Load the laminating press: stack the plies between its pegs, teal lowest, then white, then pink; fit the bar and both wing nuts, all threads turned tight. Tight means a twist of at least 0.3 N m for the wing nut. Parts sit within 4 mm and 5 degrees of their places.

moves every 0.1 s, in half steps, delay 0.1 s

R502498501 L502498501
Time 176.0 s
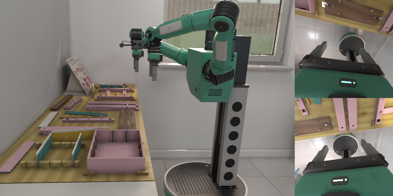C515 R484564655500600500489500599110e496521748 L509562582499600500489500599110e576486521

B501502501
B503507504
R502500501 B507513508
B510520512
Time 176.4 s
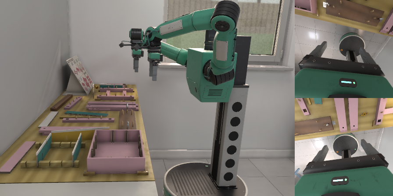C515 R483564652500600500488500599110e494521743 L509562578499600500488500599110e577486517

B513527516
B516534521
B519539524
B521544527
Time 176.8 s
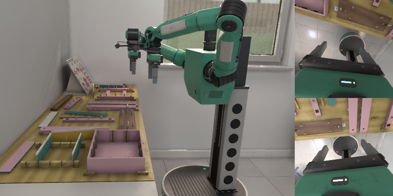C515 R478564629500600500482500598110e484522721 L508562557500600500482500598110e580486501

B523549530
B524554532
B526558535
B528560536
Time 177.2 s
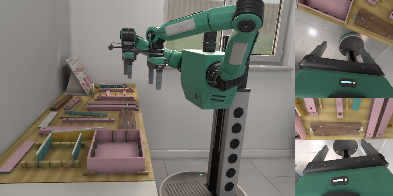C515 R474565592500600500473500596110e470522685 L511562524500600500473500596110e588486475

B529563538
B529564539
L503498503 B530565540
B530565539
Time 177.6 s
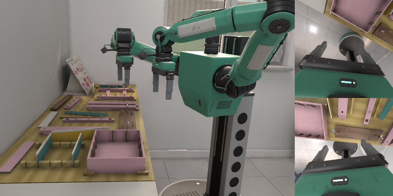C515 R473564547500600500461500592110e459521639 L518562483500600500462500592110e600486444

B530565539
B529563538
B528560537
B527558536
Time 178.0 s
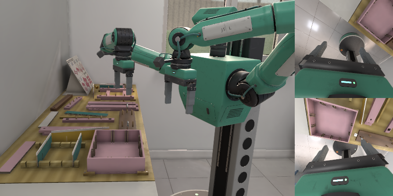C515 R478565503500600500451500587110e453521593 L529562445499600500451500587110e616486415

B525555534
B523551531
B522547528
B519541524
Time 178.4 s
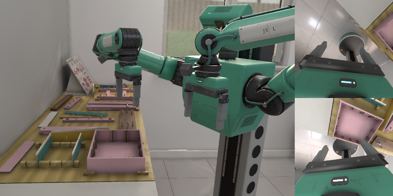C515 R485564471500600500444500583110e452521563 L541562417499600500444500583110e628486398

B516535521
B514528518
B511522514
B508516510
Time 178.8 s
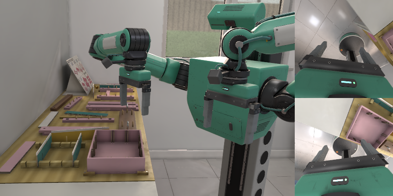C515 R491564449500600500439499579110e453521536 L551562399499600500439500579110e639486383

B504509505
hold
hold
hold
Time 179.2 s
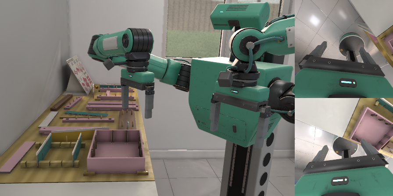C515 R493564444500600500438500578110e453521528 L553562395499600500438500578110e643486379

hold
hold
hold
hold
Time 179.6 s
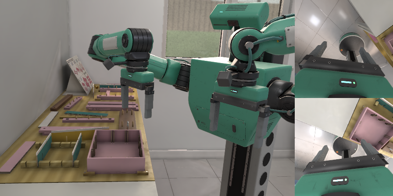C515 R493564444500600500438500578110e453521528 L553562395500600500438500578110e642486379

hold
R495502517500506500460
R486506533500512500460
R477510558500522500460
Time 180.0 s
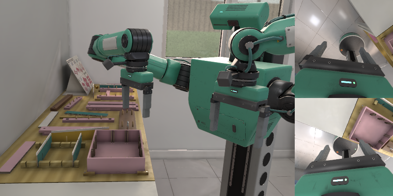C515 R491565447500600500441500581078e452522532 L553562395499600500438500578110e642486379

R469514576500530500479
R461516589500536500500
R459518594500538500500e494512605
R459518596500538500500
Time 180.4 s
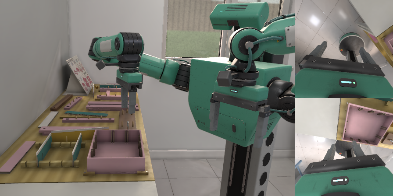C515 R483569465500600500464500593057e450525552 L553562395499600500438500578110e642486379

R461518595500538500500
R459518594500538500500
R459518594502538501500
R459518594502538501500
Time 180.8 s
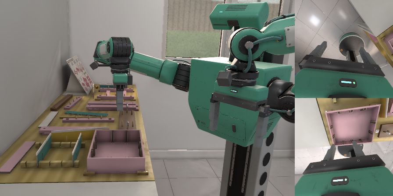C515 R474573485500600500492500600057e452531576 L553562395499600500438500578110e642486379

R460518592500538500500e530530603
R462518593500538500500e537526599
R462518593502538501500
R460518592502538501500
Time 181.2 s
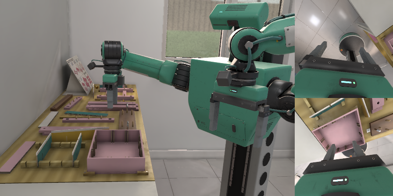C515 R464578506500600500521500598057e460538598 L553562395499600500438500578110e642486379

R460518592500538500500
R462518593500538500500
R461518595502538501500
R460518592502538501500
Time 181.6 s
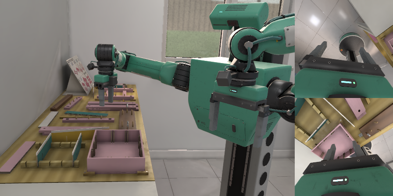C515 R455582526500600500548500588057e472547616 L553562395500600500438500578110e642486379

R460518592502538501500
R460516592499538502500
R460516592499538502500
R462518593502538501500
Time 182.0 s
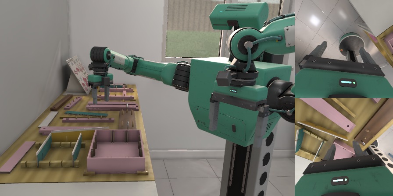C515 R446586547500600499571500570057e485554629 L553562395500600500438500578110e642486379

R461518591502538501500e549524533
R461518591500538500500e546524528
R460516592500540500500e543520525
R462516593502538501500e536516519
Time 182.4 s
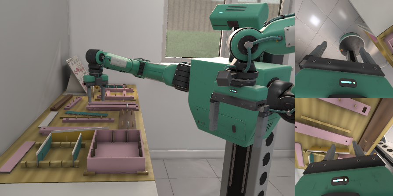C515 R438590564500600500587500550057e494558635 L553562395500600500438500578110e642486379

R462518593502538501500e536516519
R461516591501538502500e531512515
R460518592501538502500e524506511
R460516592500538500500e515506506
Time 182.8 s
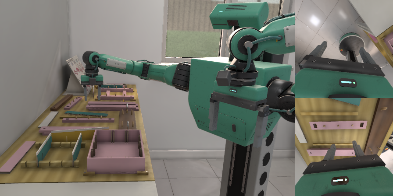C515 R428595587500600500598500519057e503561639 L553562395500600500438500578110e642486379

R461516591500538500500
R461516591501538502500
R461516591501538502500
R462516587500536500500e496498499
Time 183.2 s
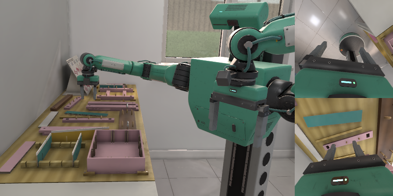C515 R419599608500600500600500490057e505561640 L553562395500600500438500578110e642486379

R463514581502534501500e489502495
R473510561502526501500
R483504537501522502500
R493500517501544502500
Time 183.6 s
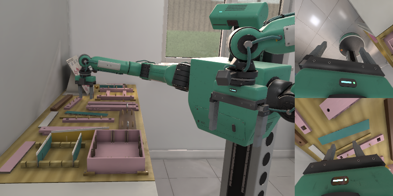C515 R412602621500600500595500469057e503561640 L552562395500600500438500578110e642486379

R499496502500574500500
R502498499500588500500e494502498
R502498499500590500500
R502496499500590500500e501508498
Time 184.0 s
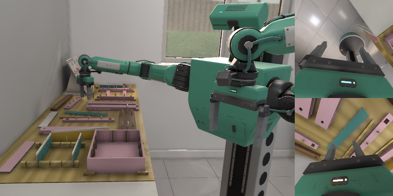C515 R412602622500600500560500420057e503561639 L553562395500600500438500578110e642487379

R502496499500590500500
R502498499500592500500
R504498501501586498500e498502499
R502496501500552500500
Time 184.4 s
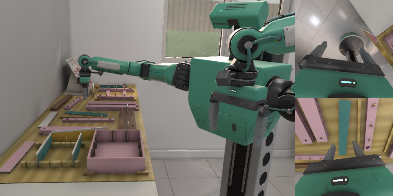C515 R412602622500600500498500400057e503561639 L553562395500600500438500578110e642486379

R502498499502518501500
R502496499
R502496499500500500500
hold
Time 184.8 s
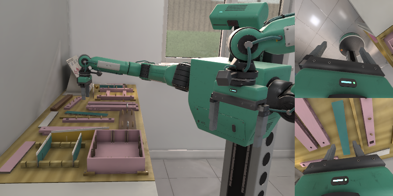C515 R412602622500600500489500401057e503562639 L553562395500600500438500578110e642486379

R502498501
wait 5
R504494499
hold
R504496499
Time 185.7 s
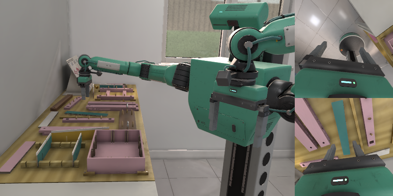C515 R412602622500600500490500401057e503562639 L553562395500600500438500578110e642486379

hold
hold
R504510501
R504528501
R504552501
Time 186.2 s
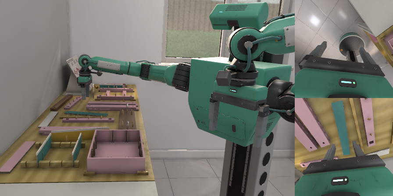C515 R412604622500600500490500401057e504562640 L553562395500600500438500578110e642486379

R506574502e508508502
R506582502
R504578501
R502556499
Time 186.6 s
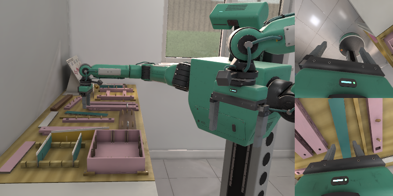C515 R413620622500600500490500401057e505562640 L552562395500600500438500578110e642486379

R502532499
R502514499
hold
hold
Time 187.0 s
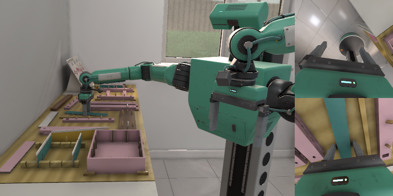C515 R413627622500600500490500401057e505562640 L553562395500600500438500578110e642486379

hold
R502498501
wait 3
R502496499500500500483
hold
hold
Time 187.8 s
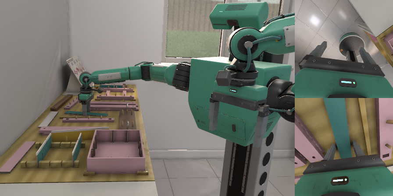C515 R413627622500600500490500401042e504562640 L553562395500600500438500578110e642486379

hold
R502488501
R502470501e500504500
R502444501e502504501
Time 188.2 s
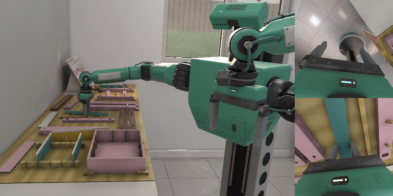C515 R413625622500600500490500401042e505562640 L552562395500600500438500578110e642486379

R504416499e502502501
R512404493500492500500e504502501
R527414485500480500500
R539436480502470501500
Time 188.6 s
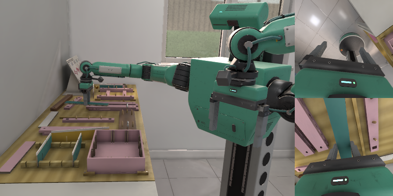C515 R415606621500600500497500400042e506563641 L553562395500600500438500578110e642486379

R549468477502464501500
R552488474500460500500
R552496474498460499500e533516510
R551498476498462499500e531508509
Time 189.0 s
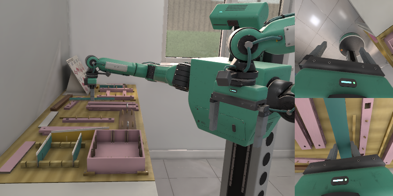C515 R424603616499600501522501402042e512564643 L553562395500600500438500578110e642486379

R552498474500462500500e536488513
R552498474500460500500
R552498474500462500500
R549498475500462500500e535484510
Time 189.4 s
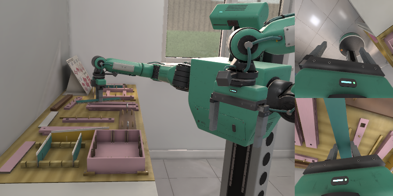C515 R435603610499600500549501413042e520564645 L553562395500600500438500578110e642486379

R549498475500462500500e535476510
R552496474498460499500e533490508
R552496474498460499500e528504504
R550496473500462500500e528506504
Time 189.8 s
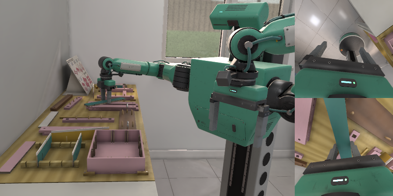C515 R447603604499600500575501434042e529561648 L553562395500600500438500578110e642486379

R552498474500462500500e530502505
R552498474500462500500e527502502
R551498476500462500500e532486505
R550498473500462500500e530474505
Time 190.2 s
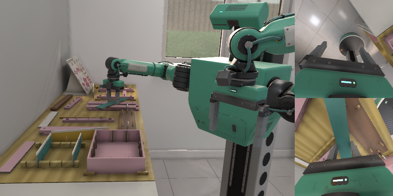C515 R458602599499600500591501458042e536560649 L552562395500600500438500578110e642486379

R552498474501462498500
R550498473498462499500
R551502476498460499500
R549506475500462500500
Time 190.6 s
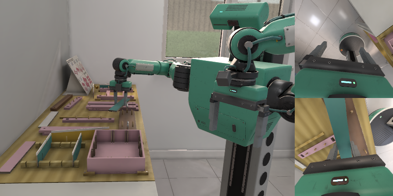C515 R468603593499600500599501487042e543559649 L553562395500600500438500578110e642486379

R547518474500464500500e523508499
R537530480500472500500
R522538490500484500500
R511530497500494500500
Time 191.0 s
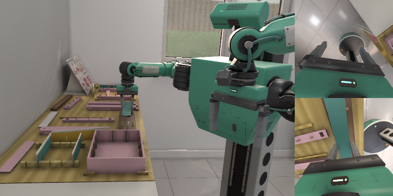C515 R476609589499600500600501508042e547559649 L553562395500600500438500578110e642486379

R504512499
R502502501
R502498501
hold
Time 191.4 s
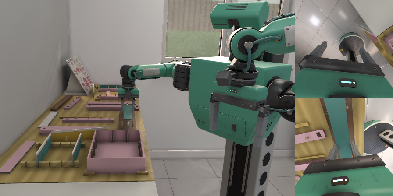C515 R476611589499600500600501508042e548559649 L553562395500600500438500578110e642486379

hold
hold
hold
hold
hold
hold
R500500500
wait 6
R501508502501498498500
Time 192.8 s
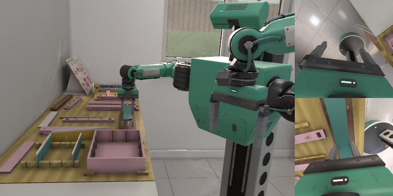C515 R476611589499600500600501508042e548559649 L553562395500600500438500578110e642486379

R501518504
R501524504e500502500
R501526502e500504500
R502526501e498502499
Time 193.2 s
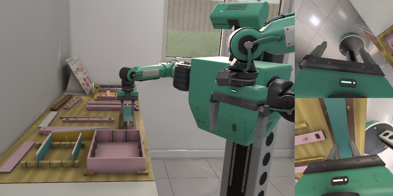C515 R476615589500600500600500509042e548559649 L553562395500600500438500578110e642486379

R502526499e496502499
R502524499e498502499
R502522501e498504499
R502512501
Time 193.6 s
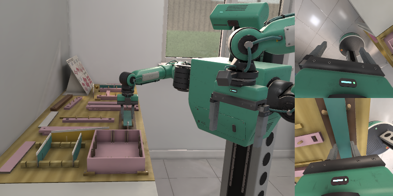C515 R476621589500600500600500509042e547560649 L553562395500600500438500578110e642486379

R502502501
hold
hold
R502498501500500500515
hold
